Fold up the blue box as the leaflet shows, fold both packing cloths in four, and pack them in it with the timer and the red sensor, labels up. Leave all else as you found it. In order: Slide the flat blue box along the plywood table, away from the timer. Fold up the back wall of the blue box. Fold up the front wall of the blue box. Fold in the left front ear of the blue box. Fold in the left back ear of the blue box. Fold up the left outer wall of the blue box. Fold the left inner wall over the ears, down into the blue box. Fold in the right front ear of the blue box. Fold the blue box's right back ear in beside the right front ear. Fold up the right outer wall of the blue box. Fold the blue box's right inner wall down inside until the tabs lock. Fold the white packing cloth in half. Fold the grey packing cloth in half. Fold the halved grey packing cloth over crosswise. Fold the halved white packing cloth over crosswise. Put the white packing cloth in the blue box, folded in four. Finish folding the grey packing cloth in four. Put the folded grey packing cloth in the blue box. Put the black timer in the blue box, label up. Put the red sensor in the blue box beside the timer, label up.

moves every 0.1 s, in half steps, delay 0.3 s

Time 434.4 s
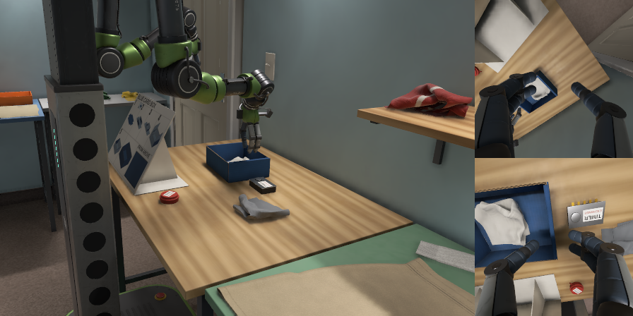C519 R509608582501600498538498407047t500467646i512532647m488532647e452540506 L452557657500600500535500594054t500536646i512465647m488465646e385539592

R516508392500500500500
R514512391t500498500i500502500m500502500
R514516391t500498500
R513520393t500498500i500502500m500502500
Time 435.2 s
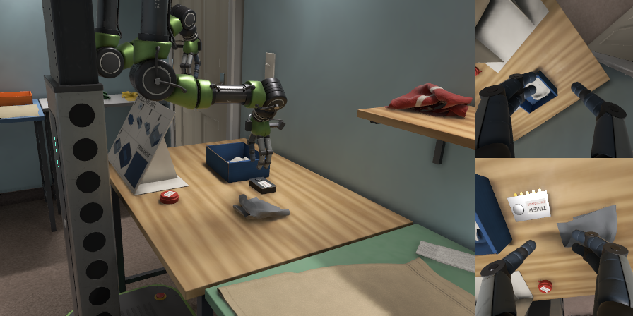C519 R514610546500600501537501407057t500463645i512536647m488536647e440540502 L452557656500600500535500594054t500536646i512465647m488465646e385539592

R517540398497494501500i500501500m500501500
R516540404
R512530433498496499500
R506516464
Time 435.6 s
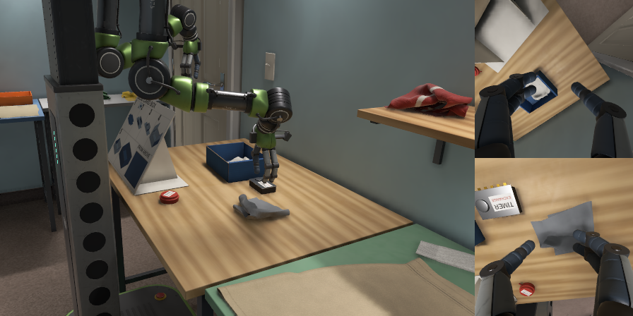C519 R517616527500600501539501408059t500461645i512538647m488538647e441540504 L452557657500600500535500594054t500536646i512465647m488465646e385539592

hold
hold
hold
R501512494i500499500
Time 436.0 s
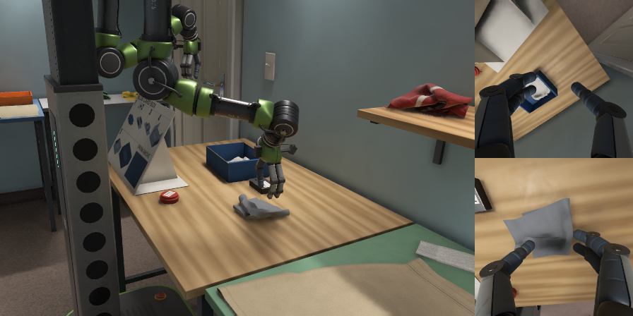C519 R519620518500600501540501408060t500461645i512538647m488538647e444540505 L452557656500600500535500594054t500536646i512465647m488465646e385539592

R504524489502498501500t500505500i500496500m500496500
R506534485504496502500t500503500m500497500
R507536483504496502500t500506499i500495499m500495499
R504536484504496502500t500514497i500489498m500489498
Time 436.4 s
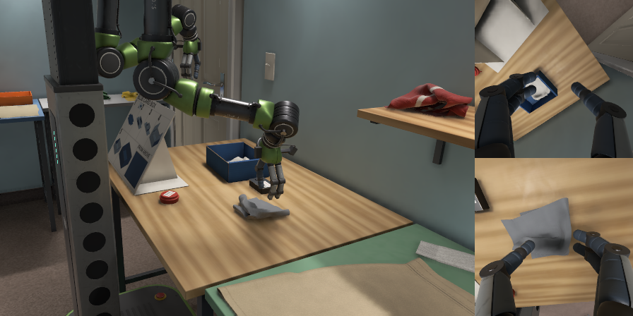C519 R519621518500600500540500408060t500461645i512538647m488538647e445540505 L452557657500600500535500594054t500536646i512465647m488465646e385539592

R505536482504496502500t500505500i500495500m500495500
R504536484504496502500i500499501m500499501
R506536485504496500500i500501501m500500501
R504530489
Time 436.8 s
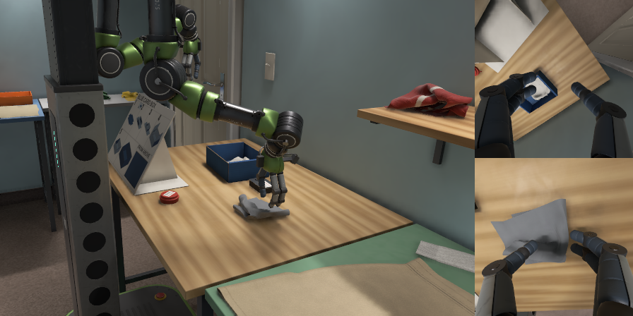C519 R521628515498600502542503409040t500472644i512529646m488530645e450540505 L452557656500600500535500594054t500536646i512465647m488465646e385539592

R501522494500498500500m500499500
R499514497
R496512498
R497510501
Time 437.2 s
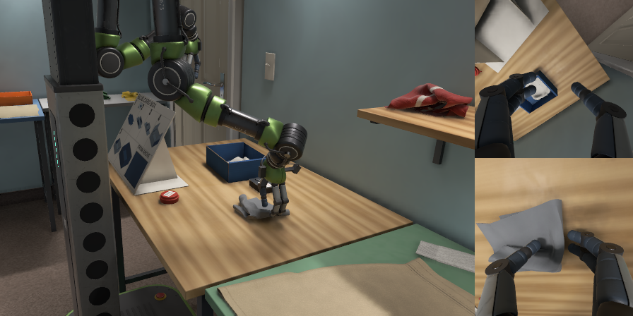C519 R522634513498600505544505410042t500470645i512529647m488529646e454540504 L452557656500600500535500594054t500536646i512465647m488465646e385539592

R497510501
R497508501
R498506499
hold
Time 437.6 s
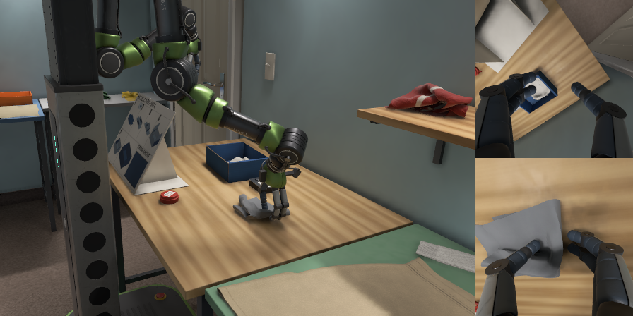C519 R521636513497600504545505411042t500470645i512529647m488529646e455540504 L452557657500600500535500594054t500536646i512465647m488465646e385539592

hold
hold
Rt500505499i500497499m500497499
Rt500511497i500492498m500492498
Rt500517495i500487497m500487497
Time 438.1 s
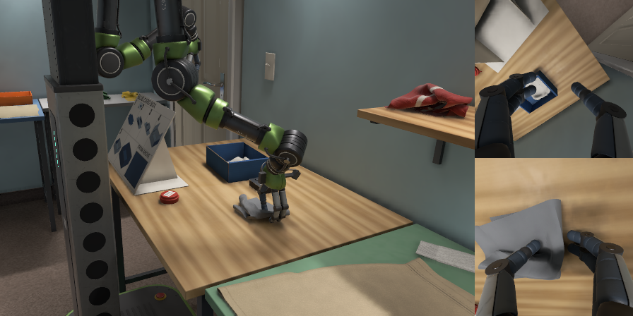C519 R521637513498600504545504411042t500470645i512529646m488529646e456540504 L452557657500600500535500594054t500536646i512465647m488465646e385539592

Ri500489498m500489498
Rt500494503i500504502m500504502
Rt500495503i500503502m500503502
Rt500498502i500501501m500501501
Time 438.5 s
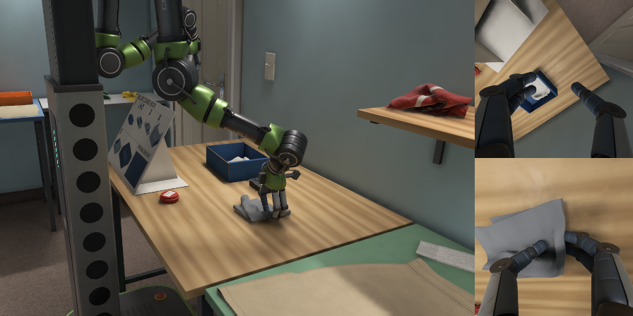C519 R521637513497600504545505411015t500486641i512517644m488517644e456540504 L452557656500600500535500594054t500536646i512465647m488465646e385539592

R499500497t500498502i500501501m500501501
Rt500501500i500498500m500498500
Rt500503499i500497499m500497499
Ri500498500m500497500
Ri500498500m500498500
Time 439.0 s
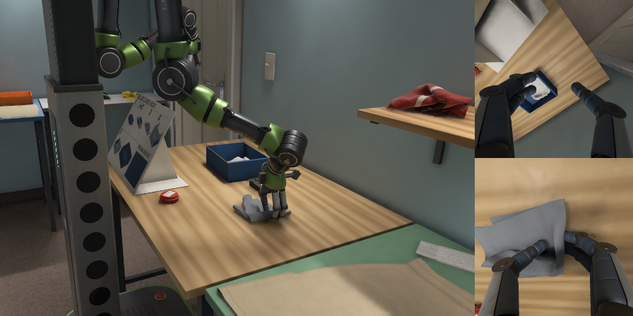C519 R522637513498600504545505411024t500480645i512521646m488521646e456540504 L452557657500600500535500594054t500536646i512465647m488465646e385539592

Rt500505499i500496499m500496499
Rt500508498i500493498m500493498
R498498499t500514494i500488496m500488496
Rt500515494i500487496m500487496
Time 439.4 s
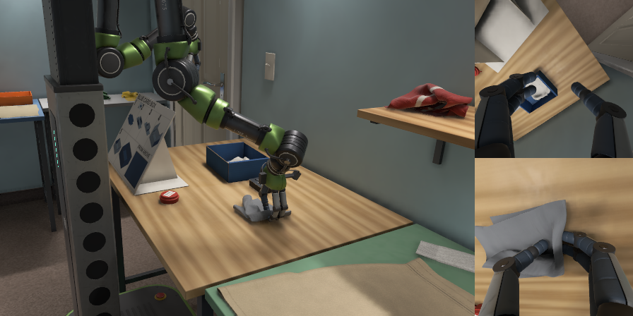C519 R522637512497600504545505411015t500485643i512517645m488517645e456540504 L452557656500600500535500594054t500536646i512465647m488465646e385539592

Rt500513494i500489496m500489496
Rt500507498i500493498m500493498
Rt500509496i500491497m500491497
R499500497
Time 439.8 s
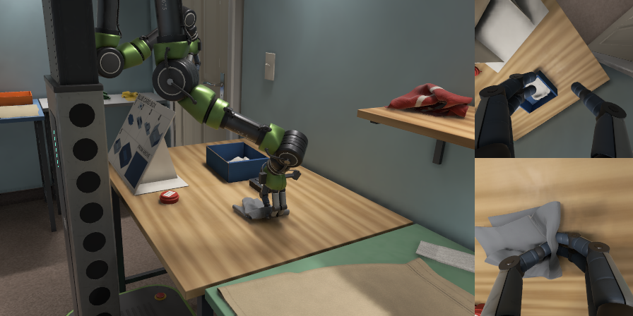C519 R522637512497600504545505411000t500495640i512509643m488508643e456540504 L452557656500600500535500594054t500536646i512465647m488465646e385539592

Rt500512495i500489496m500489496
Rt500513494
R498498499i500488495m500489495
Rt500513493i500487495m500488495
R498498499
Rt500514493
hold
Rm500487495
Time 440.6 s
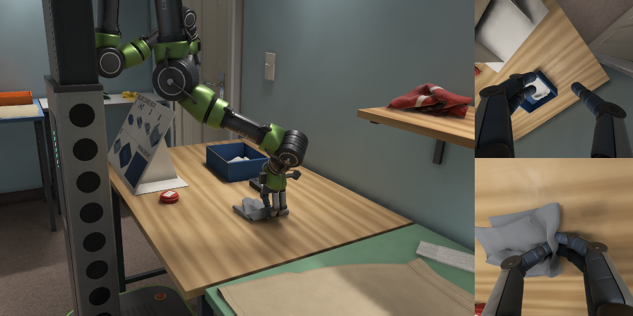C519 R522637512497600504545505411000t500495641i512508644m488507645e456540504 L452557657500600500535500594054t500536646i512465647m488465646e385539592

Ri500487494m500487494
Rt500515492
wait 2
R496500503t500512494i500489495m500490495
R495500504t500510495i500490496m500491496
R493500508t500506498i500494498m500494498
R495500509t500496502i500502501m500502501
R496500507t500490504i500507502m500507502
R496500507t500488504i500508502m500509502
